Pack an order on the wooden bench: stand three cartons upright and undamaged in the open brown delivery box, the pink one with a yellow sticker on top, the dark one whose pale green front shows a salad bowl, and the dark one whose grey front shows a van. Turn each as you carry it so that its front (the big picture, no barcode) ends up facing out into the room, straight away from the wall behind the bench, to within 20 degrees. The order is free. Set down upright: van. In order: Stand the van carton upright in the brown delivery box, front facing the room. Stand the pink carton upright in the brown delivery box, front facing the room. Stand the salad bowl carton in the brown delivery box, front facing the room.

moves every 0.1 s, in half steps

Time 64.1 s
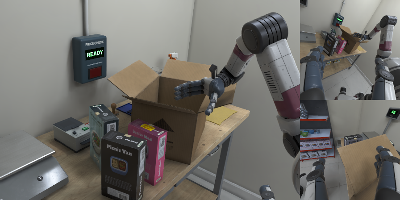C523 R547599480427533441434488574126t500425645i523574647m500574647r477574647e586530452 L539586338489511599591460514126t500576645i523426647m500426647r477426647e610567236

hold
R502494501 L500494500
R502482501e501486498 L502482501e505480503
R503466499499500502500e503470499 L504466500499500502500e508462506
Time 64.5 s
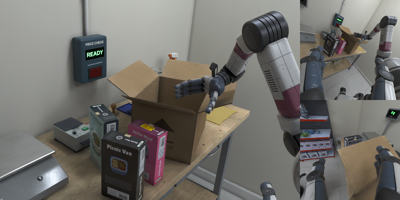C523 R547596480427533440434487574126t500425645i523574647m500574647r477574647e587529452 L539584338489511599591461514126t500576645i523426647m500426647r477426647e610566236

R504454500e507458499 L504452500e507448508
R502448501e508454493 L502446501e506444510
R498450499e508456493 L498450499e504446509
R496456498e505458496 L496456498e503452506
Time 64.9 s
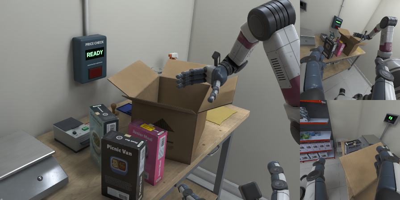C523 R548586480426532440434487574126t500425645i523574647m500574647r477574647e588520451 L539573338489511599591461514126t500576645i523426647m500426647r477426647e612555238

R498460499e503458499 L500460500e502456505
R499458502e503458499 L499458502e500454504
R499458502e501458498 L497460501e500456504
R498462499501500498500e500460500 L498464499501500498500e499458502
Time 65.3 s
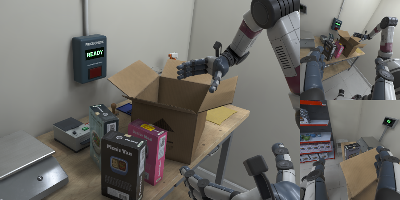C523 R548577480426532440434487574126t500425645i523574647m500574647r477574647e589512451 L539564338489511599591461514126t500576645i523426647m500426647r477426647e612545239

R498460499e498458499 L498462499e499456502
R500458500e498458499 L498458499e499454502
R500460500e497460501 L500460500e499456502
R500472500e493464505 L500472500e498462499
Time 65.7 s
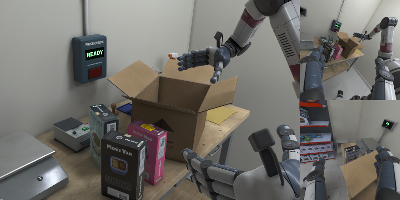C523 R547569480427533441434487574126t500425645i523574647m500574647r477574647e589503451 L539556338489511599591460514126t500576645i523426647m500426647r477426647e612536239

R498486499
hold
R500500500 L500500500
hold
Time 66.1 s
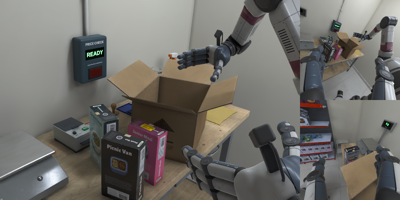C523 R547568480427533441434488574126t500425645i523574647m500574647r477574647e588500451 L539555338489511599591460514126t500576645i523426647m500426647r477426647e612534239

hold
hold
R488504493499504506500t500507500i500493500m500493500r500493500
R475510487500508513500t500512500i500488500m500488500r500488500
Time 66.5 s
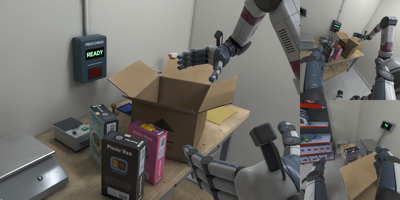C523 R546569479425530442436486575123t500429646i523569647m500569647r477569647e588500451 L539555338489511599591460514126t500576645i523426647m500426647r477426647e612534239

R463516480499514520500t500511500i500489500m500489500r500489500
R455518478497518523500t500509499i500490499m500490499r500490499
R447518472496522525500t500507499i500490499m500490499r500490499
R441516466497524528500t500506500i500496500m500496500r500496500
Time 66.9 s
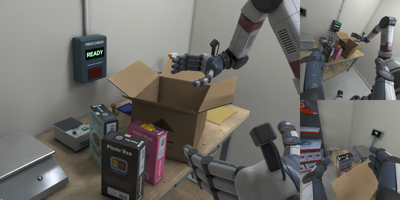C523 R535572474414516452449478583097t500440645i523555646m500555646r477555646e587501452 L539555338489511599591460514126t500576645i523426647m500426647r477426647e612534239

R434514458497526528500t500506500i500496500m500496500r500496500
R430512453496528525500t500502501i500496501m500496501r500496501
R428512448495530522500t500499500i500498500m500498500r500498500
R427512445495532522500t500503499
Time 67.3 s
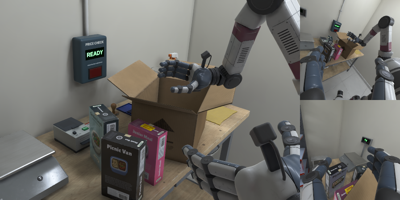C523 R521574465405498470472473592093t500442646i523552647m500552647r477552647e584503450 L539555338489511599591460514126t500576645i523426647m500426647r477426647e612534239

R432514445495534518500t500509500i500496500m500496500r500496500e468516476
R438518446493534512500t500503500i500501500m500501500r500501500e464518469
R448526449490536506500i500501500m500501500r500501500e466520470
R456536451488536501500e465522472
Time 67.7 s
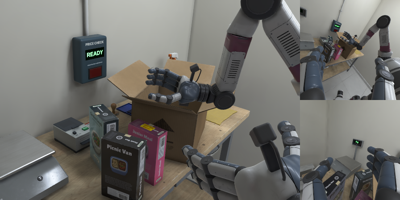C523 R508578455401489495498477597088t500446646i523552647m500552647r477552647e577506445 L539555338489511599591460514126t500576645i523426647m500426647r477426647e612534239

R466544454488536498500e463526471
R474550455486534492500e464528469
R482552454486532488500
R485552456483530484500
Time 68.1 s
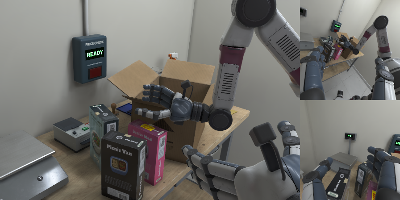C523 R503589446402496520520486597089t500446646i523552647m500552647r477553647e569512439 L539555338489511599591460514126t500576645i523426647m500426647r477426647e612534239

R489548462484528480500 L500500500
R490540468483524477500
R492528473483520473500
R489520478482516470500
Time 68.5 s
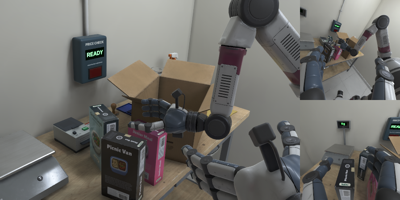C523 R501597439408515535535493594089t500446646i523552647m500552647r477552647e568512435 L539555338489511599591460514126t500576645i523426647m500426647r477426647e611534239

R490514485480512469500
R489512492481510467500
R487508495481508467500
R486508497481506467500
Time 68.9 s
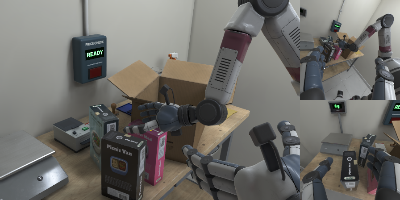C523 R498600438417540538540497591089t500446646i523552647m500552647r477552647e575507438 L539555338489511599591460514126t500576645i523426647m500426647r477426647e611534239

R488506501481504472500
R489508503485500476500
R487524507491500486500
R486538506
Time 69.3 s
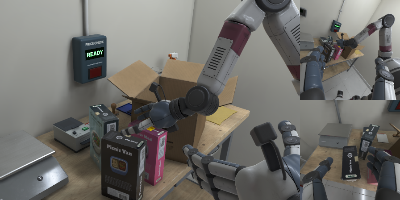C523 R496604438423554535541500591089t500446646i523552647m500552647r477552647e578505442 L539555338489511599591460514126t500576645i523426647m500426647r477426647e611534239

R489530503
hold
hold
R502498501
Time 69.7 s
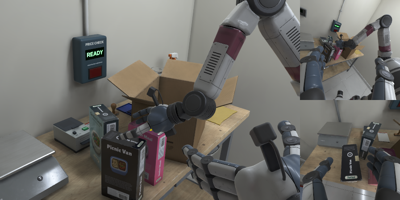C523 R495607439423554535541500591089t500446646i523552647m500552647r477552647e575508442 L539555338489511599591460514126t500576645i523426647m500426647r477426647e611534239

hold
R495510502t500502500i500499500m500499500r500499500
R489524503t500508500i500497500m500497500r500497500
R485542503t500502500i500499500m500499500r500499500
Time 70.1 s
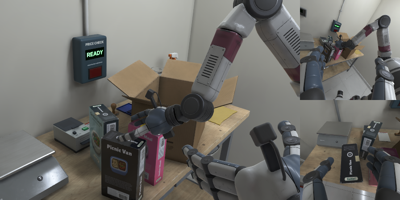C523 R494610439423554535541500591084t500449646i523551647m500551647r477551647e573509443 L539555338489511599591460514126t500576645i523426647m500426647r477426647e611534239

R481560506500498500500t500508500i500496500m500496500r500496500
R481566506t500499500i500499500m500499500r500499500
R487558507t500505500i500496500m500496500r500496500
R494542503t500501499i500495500m500495500r500495500
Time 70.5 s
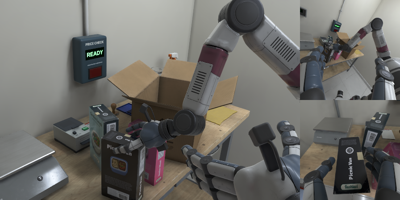C523 R490622440423554534541500591078t500452646i523548647m500548647r477548647e564519443 L539555338489511599591460514126t500576645i523426647m500426647r477426647e611534239

R497528501
R497516501t500501500i500495500m500495500r500495500
Rt500502500i500495500m500495500r500495500
Ri500495500m500495500r500495500
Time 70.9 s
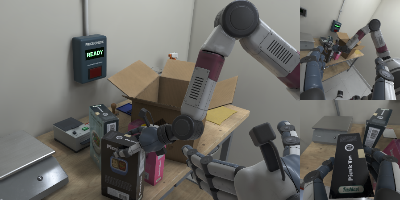C523 R490625440423554534540500591071t500454645i523542647m500542647r477542647e562522444 L539555338489511599591460514126t500576645i523426647m500426647r477426647e611534239

Rt500503500i500495500m500495500r500495500
Rt500504500i500495500m500495500r500495500
Rt500504500i500495500m500495500r500495500
Rt500505500i500495500m500495500r500495500
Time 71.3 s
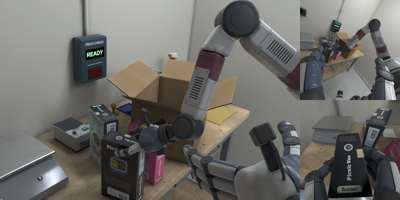C523 R490625441423554534540500591062t500457645i523537647m500537647r477537647e562522444 L539555338489511599591460514126t500576645i523426647m500426647r477426647e611534239

Rt500505500i500495500m500495500r500495500
Rt500501500i500495500m500495500r500499500
Rt500503500i500499500m500498500r500498500
Rt500510498i500496499m500496499r500495499
Rt500517498i500493499m500493499r500492499
Rt500518497i500492498m500492498r500491498
R501498498t500518497i500490498m500490498r500490498
R500480500
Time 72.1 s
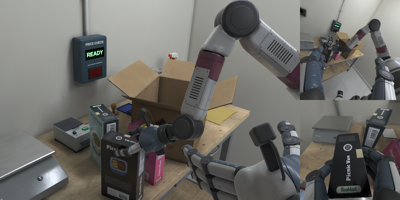C523 R490625440423554534541500591056t500460645i523534646m500534646r477535646e562522444 L539555338489511599591460514126t500576645i523426647m500426647r477426647e611534239

R500458500
R501428503500504500500
R503410504500508500500
R500408504500510500500e554438479
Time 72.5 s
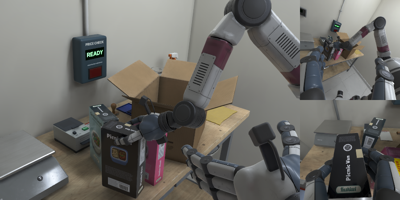C523 R490612441424554536543500590056t500460645i523534646m500534646r477534646e569513443 L539555338489511599591460514126t500576645i523426647m500426647r477426647e611534239

R500424504500510500500e546452477
R501456503e528474486
R499484502e510492494
Re501498498
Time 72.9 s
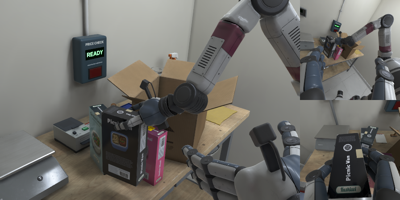C523 R490602442426555539547500588056t500460645i523534646m500534646r477534646e576506440 L539555338489511599591460514126t500576645i523426647m500426647r477426647e611534239

hold
hold
R503472504500504500500
R502442508500510500500
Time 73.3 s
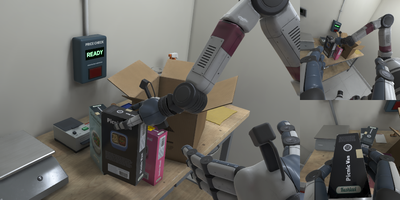C523 R490601442426555540548500588056t500460645i523534646m500534646r477534646e576505440 L539555338489511599591460514126t500576645i523426647m500426647r477426647e611534239

R502414513500516500500
R503398515500520500500
R501390519500522500500
R501392523500522500500
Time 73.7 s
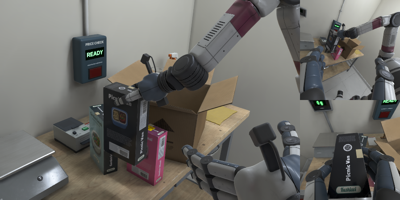C523 R490581446432555549559500581056t500460645i523534646m500534646r477534646e587497436 L539555338489511599591460514126t500576645i523426647m500426647r477426647e611534239

R501394528500524500500
R504394531500524500500
R504394534500524500500
R505396537502524501500
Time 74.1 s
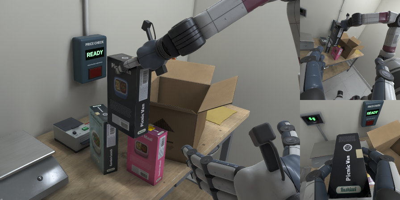C523 R491559452441555559571500570056t500460645i523534646m500534646r477534646e595494437 L539555338489511599591460514126t500576645i523426647m500426647r477426647e611534239

R508402548502526501500
R512410558500526500500
R519430574500528500500
R525450588500530500500
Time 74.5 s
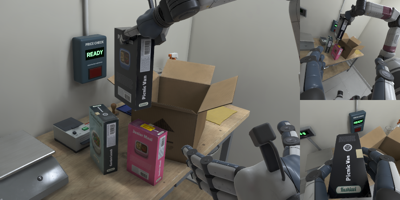C523 R494541465454555569583500555056t500460645i523534646m500534646r477534646e597493441 L539555338489511599591460514126t500576645i523426647m500426647r477426647e611534239

R529472597502532501500
R529488602502532501500
R531500603502532501500
R531508603500530500500
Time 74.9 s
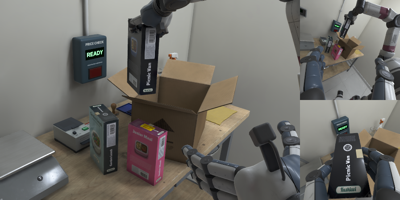C523 R501538486470555578594500535056t500460645i523534646m500534646r477534646e596494446 L539555338489511599591460514126t500576645i523426647m500426647r477426647e611534239

R533518599500530500500e486512522
R534528598500530500500
R532538592502530501500
R531546591502528501500
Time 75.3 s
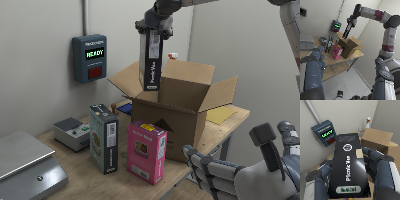C523 R508544507488556582599500515056t500460645i523534646m500534646r477534646e593498452 L539555338489511599591460514126t500576645i523426647m500426647r477426647e611534239

R531552589501528498500
R533556586500528500500
R533560583500528500500
R532562581502528501500
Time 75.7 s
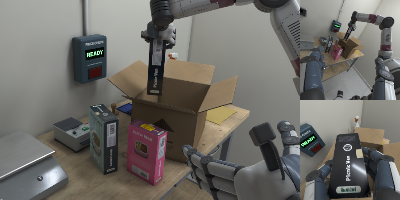C523 R515556525505556583600500494056t500460645i523534646m500534646r477534646e588504459 L539555338489511599591460514126t500576645i523426647m500426647r477426647e611534239

R529566577502526501500
R528572574500526500500
R530576571500526500500
R531578569501526498500
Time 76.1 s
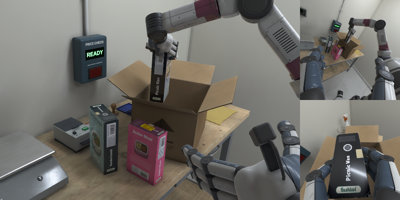C523 R521571541521556580597500475056t500460645i523534646m500534646r477534646e580513467 L539555338489511599591460514126t500576645i523426647m500426647r477426647e612534239

R532578567500524500500
R530580566500524500500
R528582563502524501500e465572531
R527584560502524501500e463582530
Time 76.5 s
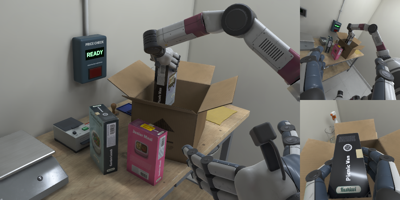C523 R528588555535555575591500458056t500460645i523534646m500534646r477534646e573528475 L539555338489511599591460514126t500576645i523426647m500426647r477426647e612534239

R524586556500522500500e470588531
R524588553500520500500
R522586544500514500500
R518582530500510500500
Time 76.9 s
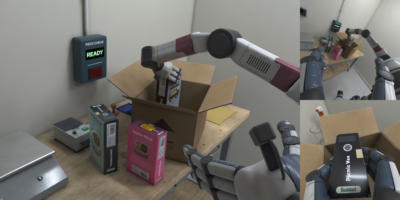C523 R534607566546556569583500445056t500460645i523534646m500534646r477534646e568547482 L539555338489511599591460514126t500576645i523426647m500426647r477426647e612534239

R509570516502506501500
R505560507
R499548502
R500536500
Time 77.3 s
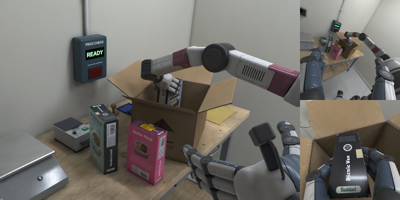C523 R535620568548555568582500442056t500460645i523534646m500534646r477534646e566558483 L539555338489511599591460514126t500576645i523426647m500426647r477426647e611534239

R499524497
R499512497
R499504497
hold
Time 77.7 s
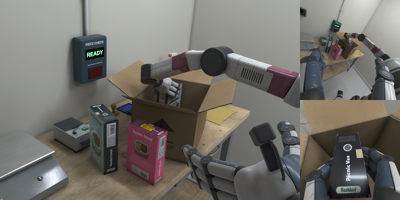C523 R535623568548555568582500443056t500460645i523534646m500534646r477534646e565560483 L539555338489511599591460514126t500576645i523426647m500426647r477426647e611534239

R500500500
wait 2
Rt500509499i500495500m500495500r500495500
Rt500501500i500500501m500500501r500499500
Rt500498500i500501500m500501500r500501500
Rt500497500i500502500m500502500r500502500
Rt500497500i500503500m500503500r500504500
Rt500494500i500509500m500508500r500508500
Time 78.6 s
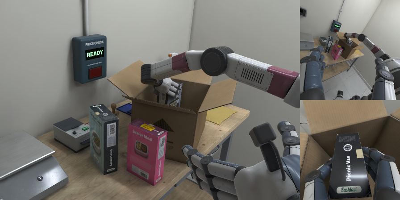C523 R535623568548555568582500443062t500457645i523537647m500537647r477537647e565560483 L539555338489511599591460514126t500576645i523426647m500426647r477426647e611534239

Rt500496500i500507500
Rt500498500
hold
R502486501
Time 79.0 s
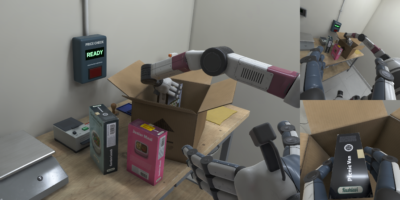C523 R535623568548555568582500443072t500454645i523543647m500544647r477544647e565560483 L539555338489511599591460514126t500576645i523426647m500426647r477426647e611534239

R502464501
R497440496
R491420486
R485414465498496499500t500493500i500507500m500507500r500507500e508424477 L500500500
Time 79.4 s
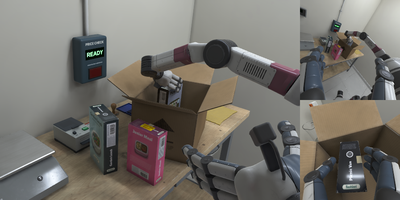C523 R534612567547555568582501443072t500454645i523544647m500544647r477544647e567552483 L539555338489511599591460514126t500576645i523426647m500426647r477426647e611534239

R485418435499488497500
R483428414500482496500
R480440401500480496500
R479454396499478497500t500499500
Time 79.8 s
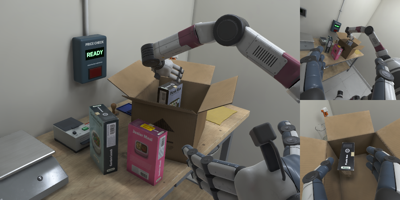C523 R530597551540555574588499453085t500448645i523550647m500550647r477551647e570531474 L539555338490511599591460514126t500576645i523426647m500426647r477426647e611534239

R476466392499478497500
R478470388499476497500
R479472387499474497500
R480474385499474497500e518444437
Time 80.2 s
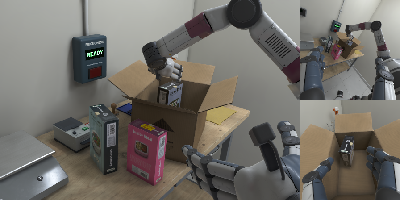C523 R526590529527554580595497470085t500448645i523550647m500551647r477551647e574516463 L539555338490511599591460514126t500576645i523426647m500426647r477426647e611534239

R482478386499474497500e516450436
R483480384499472497500
R486480386499472497500
R489480385500472500500
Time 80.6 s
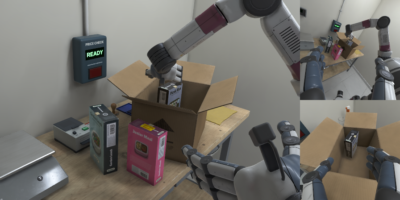C523 R522585505511553584599496489085t500448645i523550647m500551647r477551647e579506450 L539555338489511599591460514126t500576645i523426647m500426647r477426647e611534239

R489482385500470500500
R490484383500468500500
R493488383500468500500
R496494384500468500500
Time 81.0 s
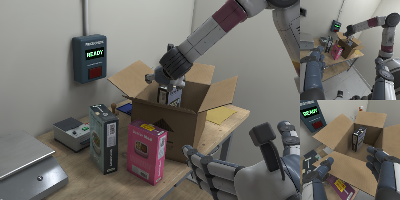C523 R520582481492552585599496512085t500448645i523550647m500551647r477551647e585499439 L539555338489511599591460514126t500576645i523426647m500426647r477426647e611534239

R496502384500466500500
R500518389499462502500
R506540399499460502500
R511564415498460504500
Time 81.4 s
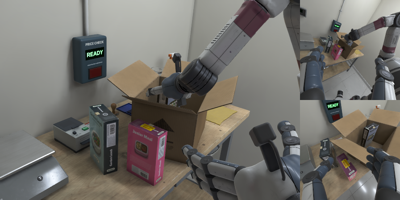C523 R520585458469551580593497538085t500448645i523550647m500551647r477551647e588496428 L539555338489511599591460514126t500576645i523426647m500426647r477426647e611534239

R518584433496460503500
R523590453497464501500
R526584473497468501500
R521576500497476501500
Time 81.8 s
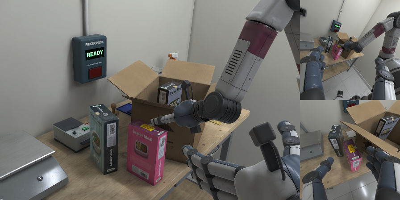C523 R523602447449551569580499560085t500448645i523550647m500551647r477551647e583500421 L539555338489511599591460514126t500576645i523426647m500426647r477426647e611534239

R510568532496482500500
R500558550496488498500
R500550550498492499500
R502534535500494500500
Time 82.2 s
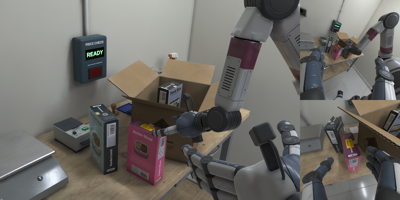C523 R524615455442553562574500568085t500448645i523550647m500551647r477551647e574507427 L539555338489511599591460514126t500576645i523426647m500426647r477426647e611534239

hold
R500502504500500500500
hold
hold
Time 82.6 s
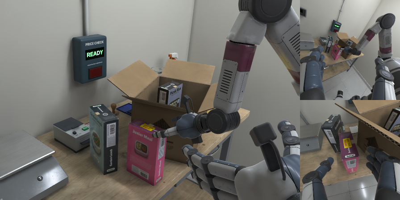C523 R525617457442553562573500569085t500448645i523550647m500551647r477551647e572508429 L539555338489511599591460514126t500576645i523426647m500426647r477426647e611534239

R495504504500494500500t500505500i500497500m500497500r500496500
R490512510500486500500i500496500m500496500r500495500
R480524521500482500500t500505500i500496500m500496500
R472532531500482500500i500496500m500496500r500497500
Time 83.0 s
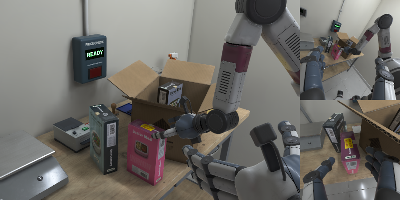C523 R522619459437553557567500574078t500452645i523547647m500547647r477547647e570510433 L539555338489511599591460514126t500576645i523426647m500426647r477426647e611534239

R467538532500486500500r500498500
R466538529500492500500r500498500
R469534524500496500500r500499500
R476526519t500502500i500498500m500498500r500498500
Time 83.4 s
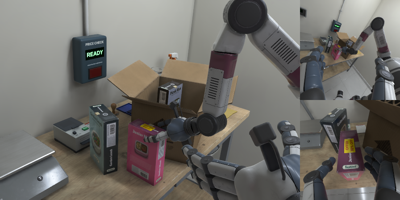C523 R515627466433553553562500578074t500453645i523545647m500545647r477545647e565517440 L539555338489511599591460514126t500576645i523426647m500426647r477426647e611534239

R484518514t500508500i500495500m500495500r500495500
R491512509t500504500
R495506504t500504500i500495500m500495500r500495500
Rt500505500i500495500m500495500r500495500
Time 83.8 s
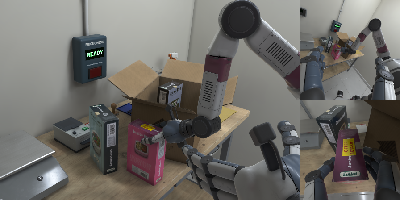C523 R513630468433553552562500579065t500457645i523540647m500540647r477540647e563520442 L539555338489511599591460514126t500576645i523426647m500426647r477426647e611534239

Ri500495500m500495500r500495500
Rt500505500i500495500m500495500r500495500
Rt500505500i500495500m500495500r500495500
Rt500505500i500495500m500495500r500495500
